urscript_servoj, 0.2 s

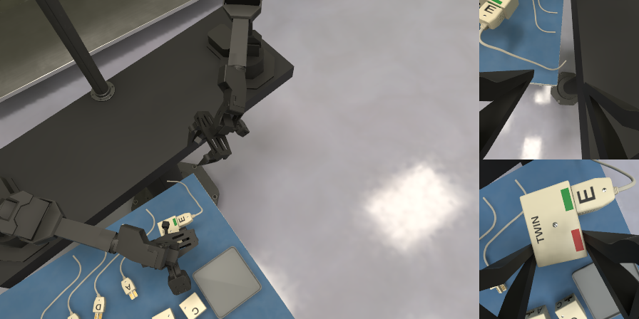R joints 34 39 55 20 94 52, 440 -130 99, -31 21 -93, 33 94 10, 54. L joints 46 8 98 39 58 106, 298 68 154, -16 -60 -79, -97 24 2, 66. Camera 744 -120 1127, -33 25 -91, 65 76 -2
servoj([0.5907, 0.6746, 0.9616, 0.3565, 1.6484, 0.9098]) # right
rq_move(46) # right
servoj([0.8017, 0.1460, 1.7107, 0.6764, 1.0199, 1.8552]) # left
rq_move(1) # left

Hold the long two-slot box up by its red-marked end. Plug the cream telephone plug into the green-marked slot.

servoj([0.5612, 0.7409, 0.8458, 0.3556, 1.6108, 1.0459]) # right
rq_move(84) # right
servoj([0.7769, 0.0808, 1.7861, 0.6869, 1.0290, 1.8269]) # left
